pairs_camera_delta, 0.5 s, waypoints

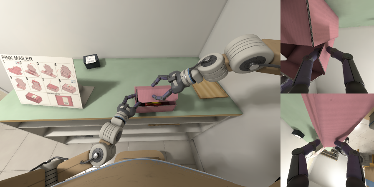R 68 -15 455, -66 27 70, 4 94 -33, 39, tips 0 -28 146, 0 28 147. L -25 13 532, 37 -60 71, -93 -29 23, 0, tips 0 5 145, 0 -8 147. Base. Head -2 51. Camera 523, 0 -63 -78

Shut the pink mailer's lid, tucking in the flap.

R: position x=+1 y=-1 z=+3 grip=-1 index index_x=+0 index_y=-1 index_z=+0 | L: position x=+1 y=+1 z=+0 rotation rx=-0.2 ry=+0.2 rz=+0.0 thumb thumb_x=+0 thumb_y=-8 thumb_z=-4 index index_x=+0 index_y=+22 index_z=-14 | base forward=+0 left=+0 turn_left=+0.0
